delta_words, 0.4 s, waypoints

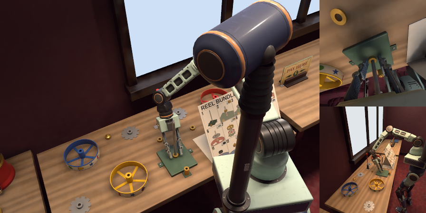R -12 1126 887, 16 88 -45, 95 0 32, 38. Base. Camera 1166, -5 68 73, 100 7 0

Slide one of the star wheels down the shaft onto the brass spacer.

R left 1 up 4 away 2 tipaway 0 open 19 B500499500
